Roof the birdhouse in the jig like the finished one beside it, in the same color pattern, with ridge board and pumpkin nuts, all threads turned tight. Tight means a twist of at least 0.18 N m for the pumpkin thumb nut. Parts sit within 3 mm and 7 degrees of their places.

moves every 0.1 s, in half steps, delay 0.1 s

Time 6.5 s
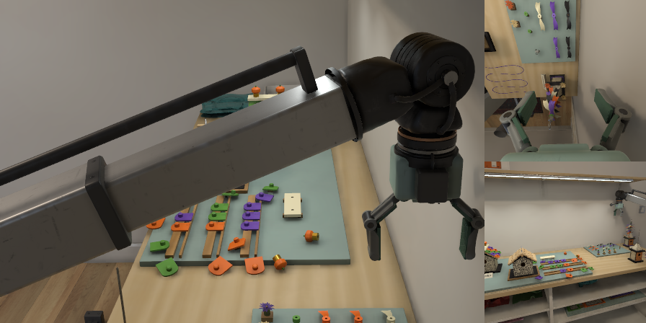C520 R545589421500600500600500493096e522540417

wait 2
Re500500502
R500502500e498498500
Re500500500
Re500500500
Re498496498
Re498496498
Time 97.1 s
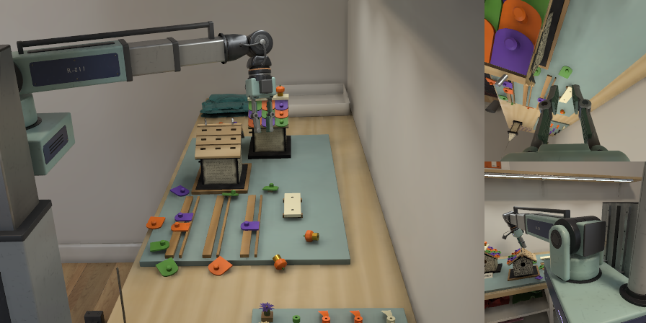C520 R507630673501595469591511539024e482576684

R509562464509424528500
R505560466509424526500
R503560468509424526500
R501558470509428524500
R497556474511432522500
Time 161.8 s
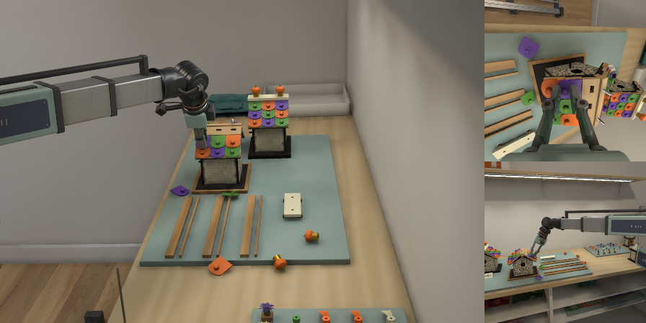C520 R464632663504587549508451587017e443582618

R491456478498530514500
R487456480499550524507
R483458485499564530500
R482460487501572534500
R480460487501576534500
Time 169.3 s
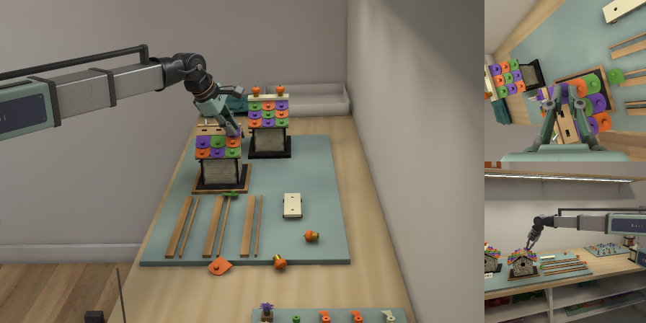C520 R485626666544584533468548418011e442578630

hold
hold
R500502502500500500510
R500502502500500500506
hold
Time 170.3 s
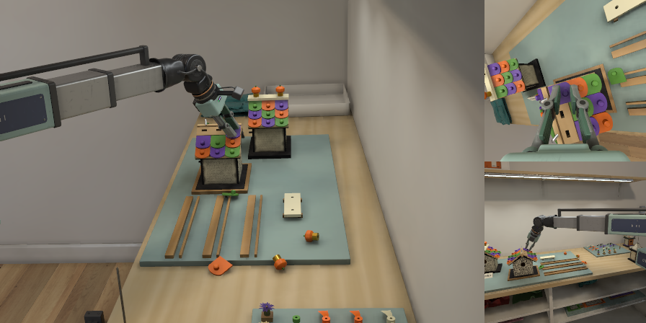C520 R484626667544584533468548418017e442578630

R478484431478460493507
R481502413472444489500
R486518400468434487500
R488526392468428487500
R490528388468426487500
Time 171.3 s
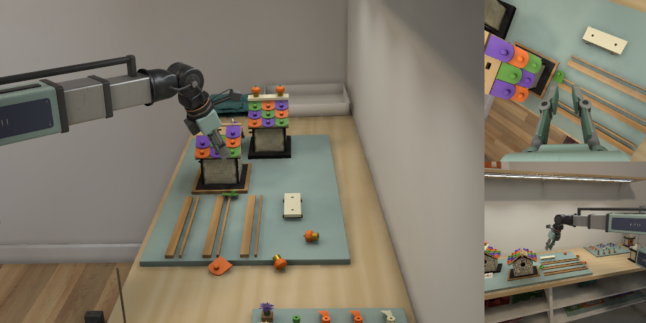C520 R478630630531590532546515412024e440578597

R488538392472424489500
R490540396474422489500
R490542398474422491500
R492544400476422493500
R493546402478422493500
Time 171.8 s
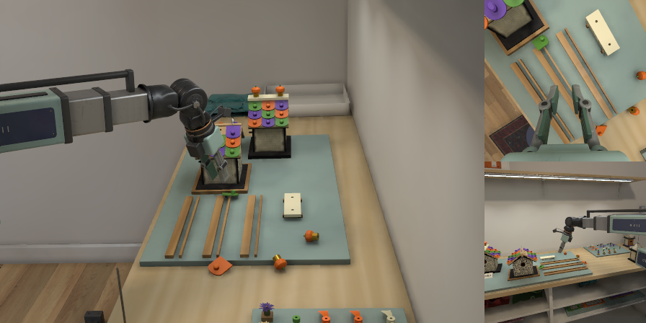C520 R476638608521593528585496447024e442583580

R493548402480420493500
R493548402482420493500
R493548402484420493500
R492546400488420494500
R492540398492420492500
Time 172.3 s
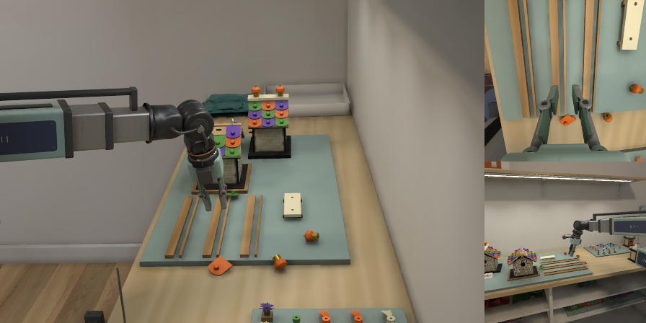C520 R474647588512596524599488501024e445590565

R490534392496420492500
R488528388502424490500
R488522390508434490500
R486518398512446490500
R489518422514460492500
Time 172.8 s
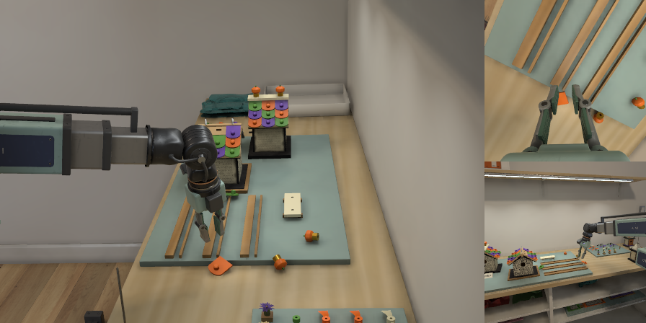C520 R473654567504596527584482551024e446595546

R492520452510476494500
R495520480506488496500
R498514494
hold
R500502500
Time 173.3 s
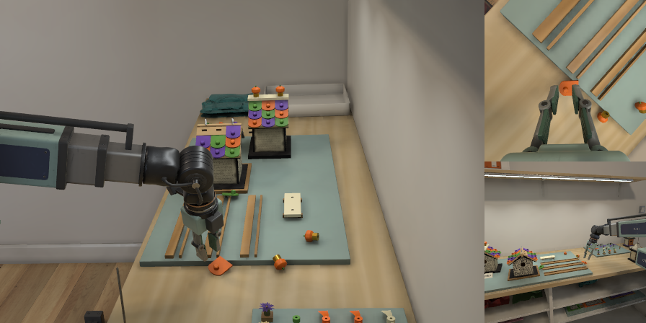C520 R471658557502594534572475564024e445599535

hold
hold
R506510498
R512520496
R516534497
R514542502
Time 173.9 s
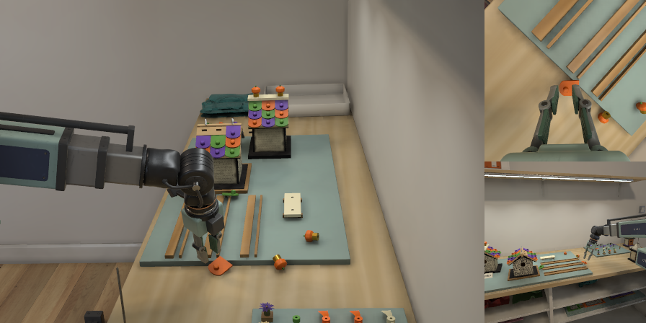C520 R472659556503594534572475564024e446601534

R508540506
R504530508
R500518506498498500500
hold
hold
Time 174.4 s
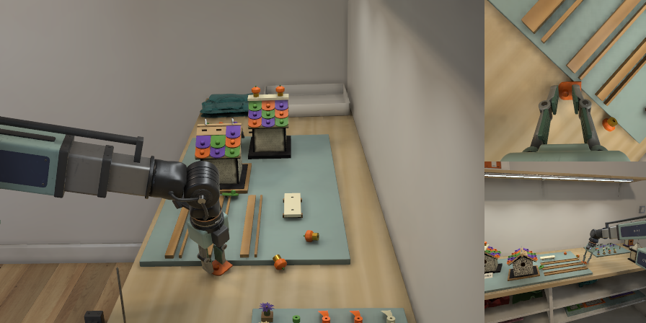C520 R473666557502594534572475564024e448606535

R500500500500500500500
R500500500500500500476
hold
hold
hold
hold
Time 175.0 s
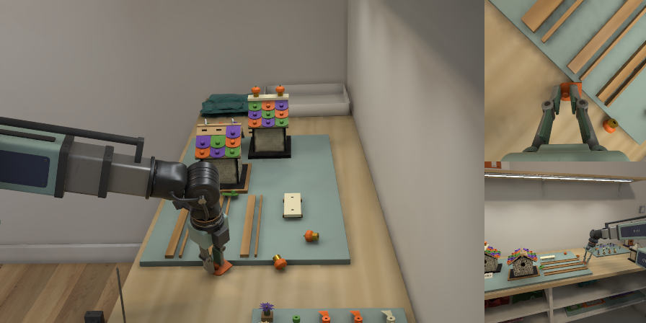C520 R473667557502594533572475565011e448607535

hold
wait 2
R500484502
R498468510498500498500
R494456542492496492500
R487458583484494487500
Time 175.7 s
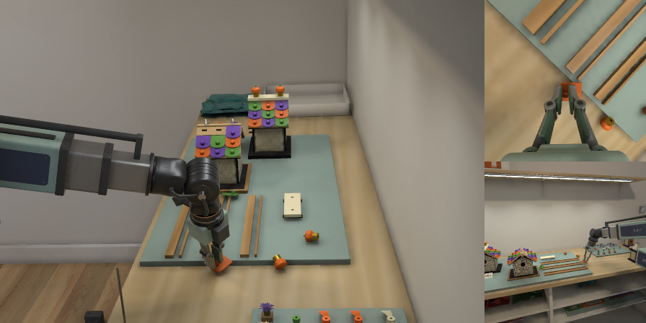C520 R473664558503594533572475565011e448605536

R482462621479488483500
R483466647479484481500
R488458659483478483500
R494450662492474486500
R502438660502470490500
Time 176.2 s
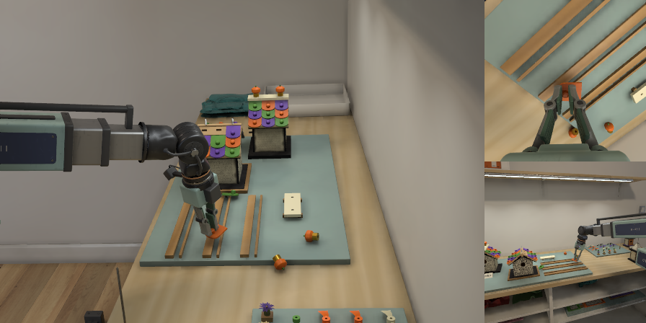C520 R470656584511597520562477575011e442597560

R506428656510466494500
R509424654518464497500
R510424656522464497500
R510426658522464497500
R508432660522464495500
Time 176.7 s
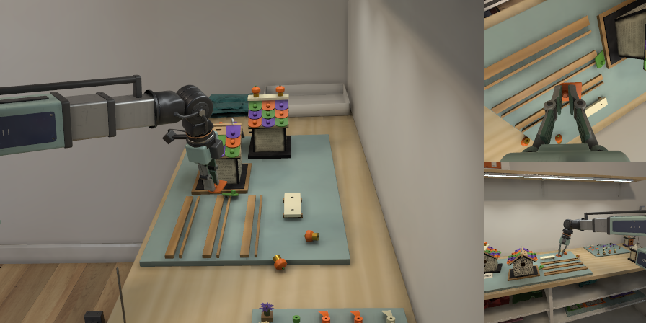C520 R472641615509595530542469585011e444586584

R504436662520466493500
R502440662518466491500
R502442656516468489500
R501444648514470490500
R503454628512476490500
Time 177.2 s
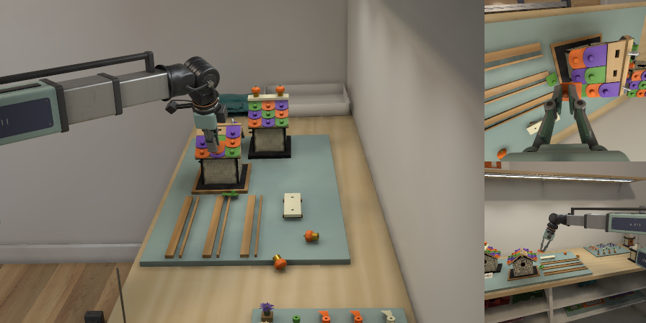C520 R473628648505590543519457588011e449578606

R502466606508482492500
R503490574506488496500
R502506548
R503514524
hold
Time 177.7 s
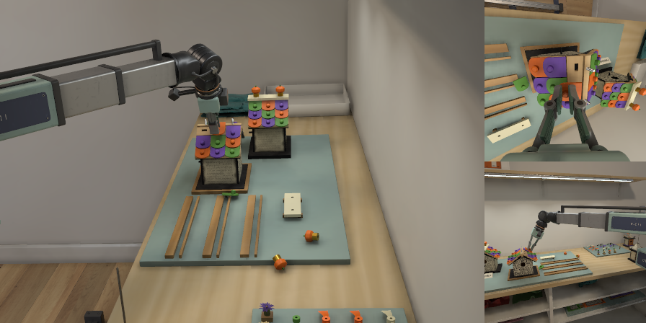C520 R473624666504588548507452588011e452574622

hold
hold
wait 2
R500502502502500500500
R500504504
R500508506
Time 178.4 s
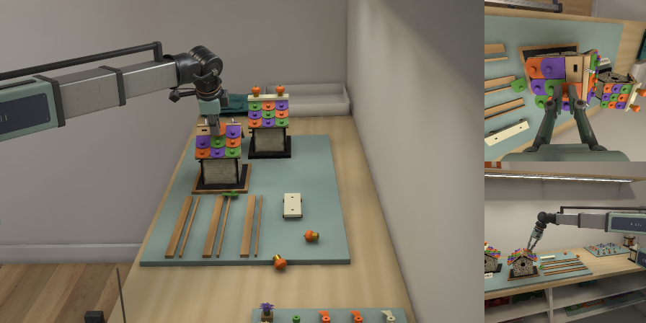C520 R473625667504588548507452587011e452576623

R500510506
R500512506
R500510506
R500510506
R500508506
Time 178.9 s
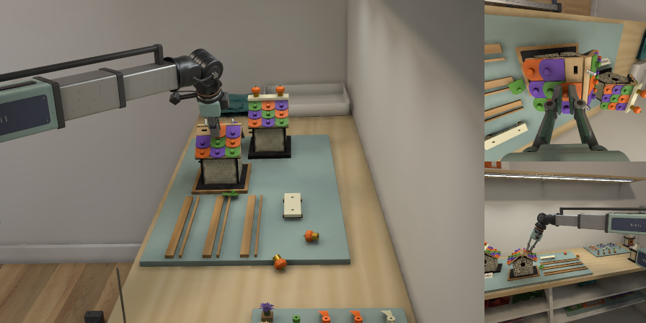C520 R473627668504587549507451587011e452577624

hold
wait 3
R500502500500500500510
R500502500500500500506
hold
hold
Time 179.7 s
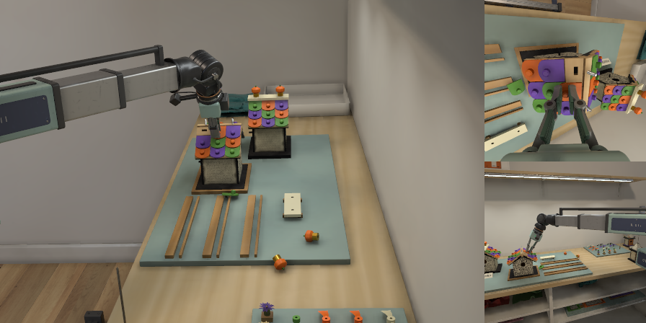C520 R473628668504587549507451587014e452578624

R500492496
R500476488
R499464480500512508500
R499458476501528518500
R499462476501548530507
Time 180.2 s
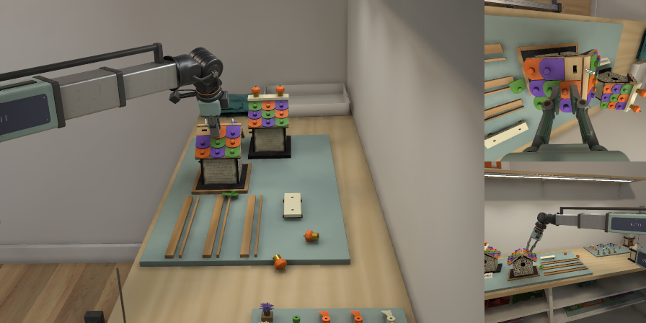C520 R473625667504587549509451587017e452576623

R503464478501560538500
R505470478501568542500
R507474476500570544500
R509480474500572544500
R511482474498572544500
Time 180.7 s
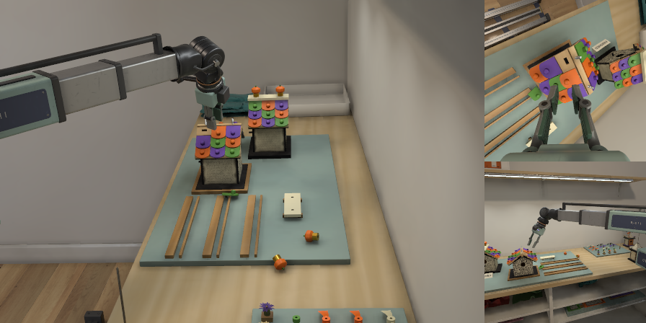C520 R474618662501588548553458574024e454570619

R513488472498572544500
R515496471498572544500
R517504471498574544500
R517510471496574544500
R517514473496574544500
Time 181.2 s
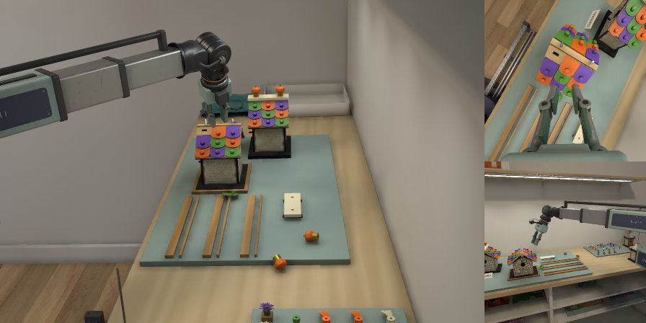C520 R476616656498588547591482537024e457568614

R517518475496572544500
R517520477496572544500
R515522477494572544500
R513524480494574542500
R513526480492574542500
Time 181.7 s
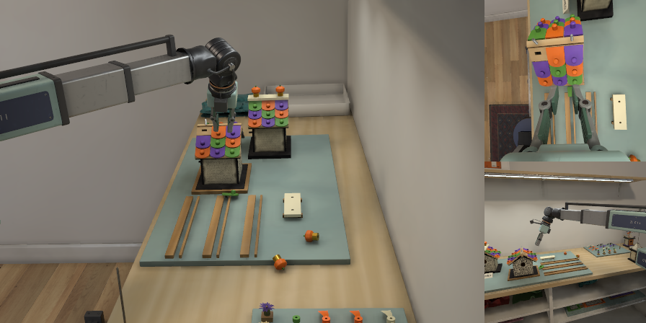C520 R480620651495589546598513487024e462570611

R513528482492574542500
R513530484492574542500
R511530484492574542500
R509528486492572542500
R509530486490572542500
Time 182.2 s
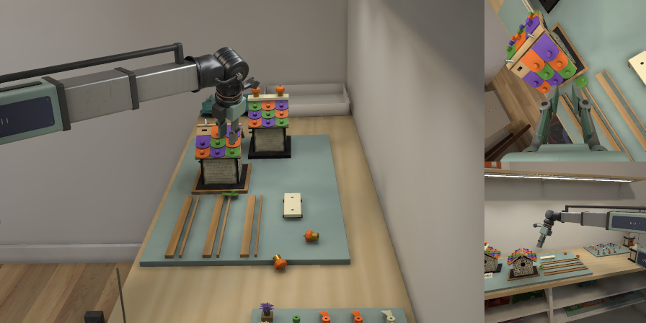C520 R482625648492589544571537440024e466575608

R511530486489574540500
R511532486487574540500
R509530486487574540500
R510532488487574540500
R508532490487574540500
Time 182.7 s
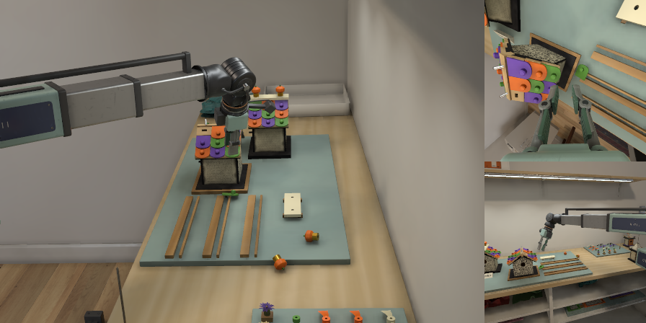C520 R484631645488590543520545413024e470580607

R508534490487574540500
R506532490487574540500
R506532492485574539500
R506532492485574539500
R506534492483574539500
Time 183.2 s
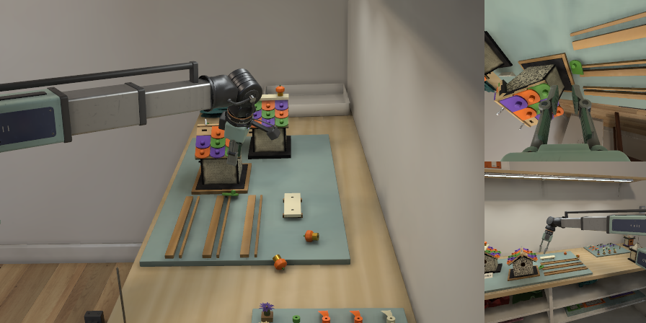C520 R486638643485589542462534414024e473586606

R506536494483574541500
R506536494483574539500
R504534496483574539500
R502534498483572539500
R500534500483570537500
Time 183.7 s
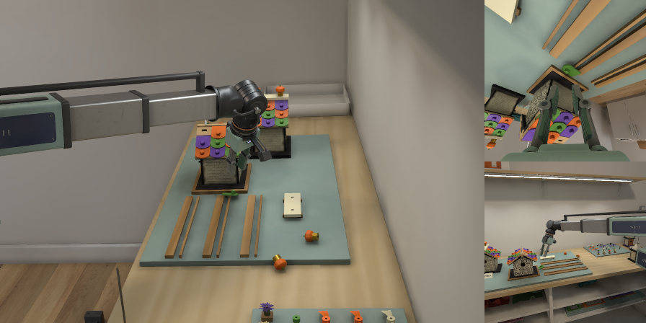C520 R487645641482590540418509443024e476592606

R500534502485564533500
R500534502487556528500
R498534504489542522500
R496534508493528514500
R494528508
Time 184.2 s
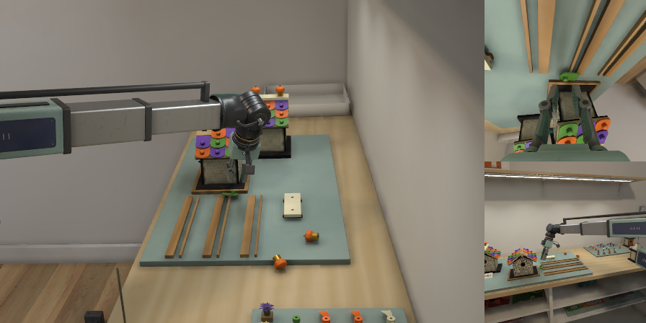C520 R487652642479589540403484483024e478598606

R496516506498506502500
hold
hold
hold
R496504510502500496500
R493510518506500492500
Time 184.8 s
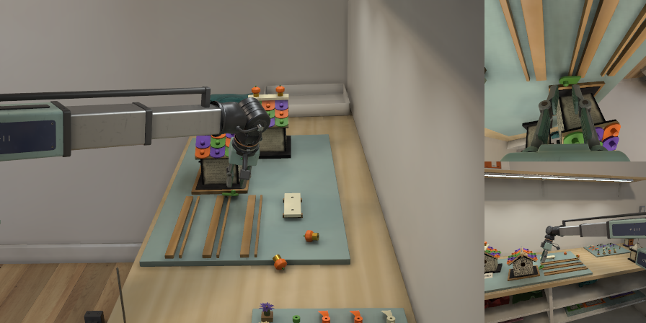C520 R486656643479589539402481490024e477601607

R489520526506500492500
R487530528506500492500
R489532524
R493528518
hold
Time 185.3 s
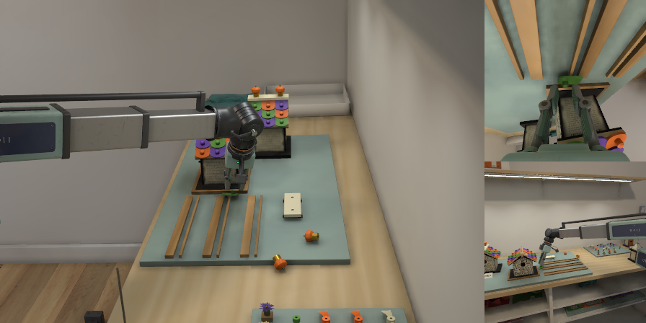C520 R484660647483589542402486489024e473605610

hold
hold
R500502500500500500476
hold
hold
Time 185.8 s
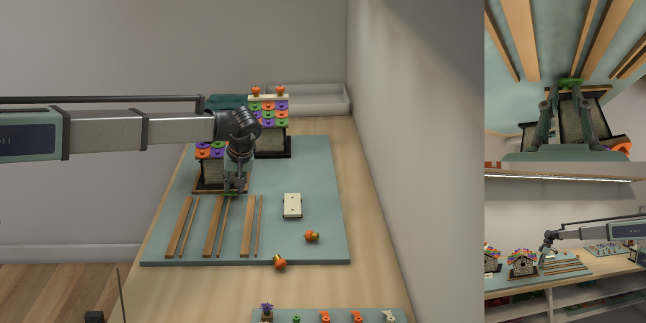C520 R484662648483589543401487489024e473607611

hold
hold
hold
R500484498
R498466496500496496500
R498454488503482486500
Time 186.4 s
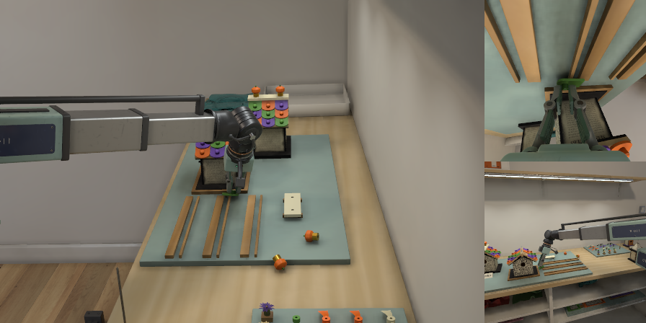C520 R484661648483589543401487489011e473606611

R495450480505464474500
R495456474507450462500
R495460470506442456500
R495462470506436452500
R495464472504434452500
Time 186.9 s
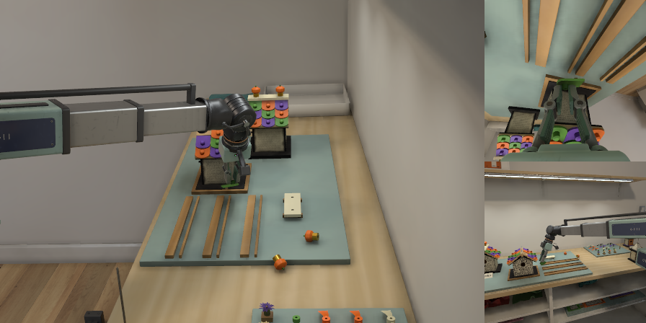C520 R483652645490590542406505466011e468598607

R495464474502434450500
R493466476500434450500
R493464478498432450500
R491464480496432450500
R491466482494432450500
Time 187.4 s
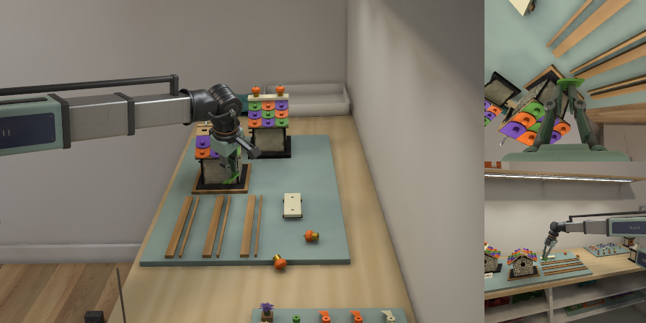C520 R482645639502591542438534429011e460591602

R491466484494434450500
R492466488492434450500
R492464492490434450500
R492466496488434450500
R492466498486434450500
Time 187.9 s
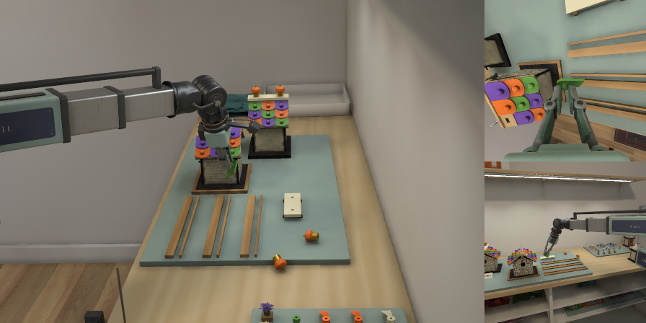C520 R481638636514590541491543410011e452585599

R490466502484434451500
R490466504482434451500
R490466508480436451500
R490468510480436451500
R489468516478436451500
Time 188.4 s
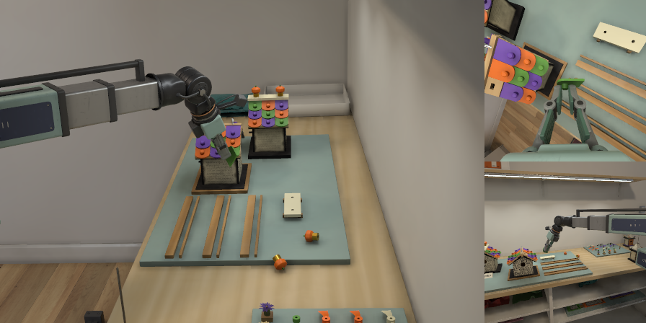C520 R479631637526588541545526415011e444580599

R487468518476436451500
R489468522474438451500
R487468524472438451500
R487468528470440451500
R485470531470440451500
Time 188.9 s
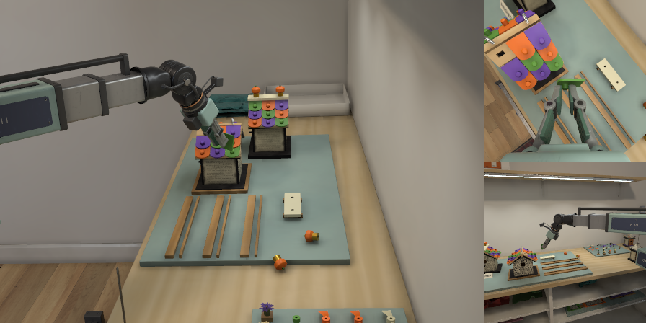C520 R476625640538583540581491442011e435577602

R485472535468440451500
R483474539466442451500
R482476543464442451500
R482480545462444451500
R480484547460444451500
